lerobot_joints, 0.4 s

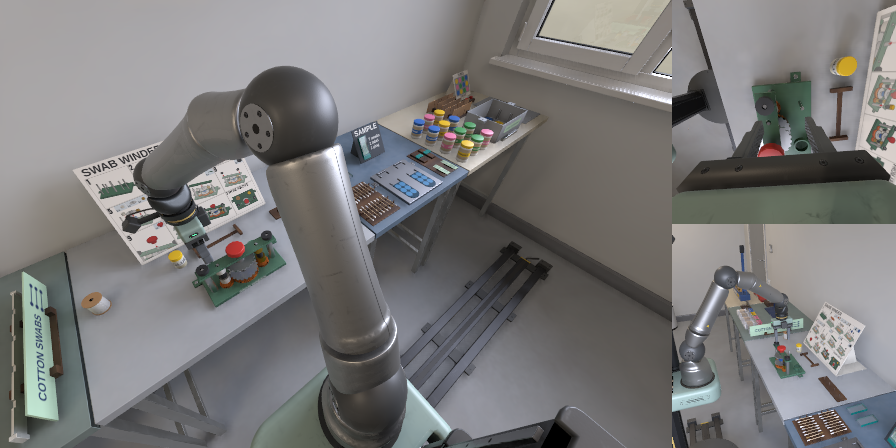R joints 17 26 35 105 -18 55 -63, 518 97 144, 0 0 -100, 100 0 0, 59. Torso joints 444. Base. Camera -6 99 675, 53 -43 -73, -64 -77 0
{"j1.pos": 16.5, "j2.pos": 25.6, "j3.pos": 35.4, "j4.pos": 104.9, "j5.pos": -17.7, "j6.pos": 55.1, "j7.pos": -63.5, "grip.pos": 54, "t1.pos": 443.7, "forward.pos": 0.0, "left.pos": 0.0, "turn_left.pos": 0.0}

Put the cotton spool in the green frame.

{"j1.pos": 4.7, "j2.pos": 35.1, "j3.pos": 34.1, "j4.pos": 93.3, "j5.pos": -22.2, "j6.pos": 58.3, "j7.pos": -53.6, "grip.pos": 54, "t1.pos": 444.2, "forward.pos": 0.0, "left.pos": 0.0, "turn_left.pos": 0.0}
